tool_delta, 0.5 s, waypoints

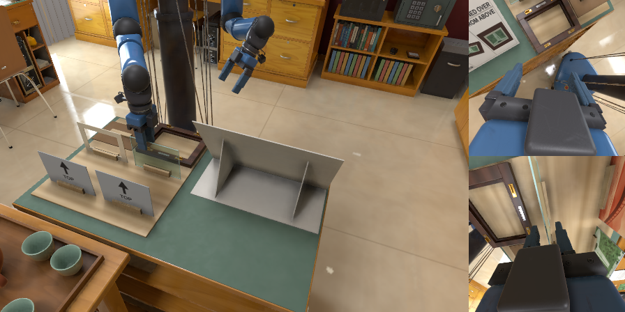R -254 641 777, -1 100 -2, -35 -3 -94, 34. L 8 550 1023, -49 83 -27, -49 0 87, 94. Base. Camera 772, 3 66 75, 100 -5 0

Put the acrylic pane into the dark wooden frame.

R500499503500500500466 L501500500500500500500 B500500500
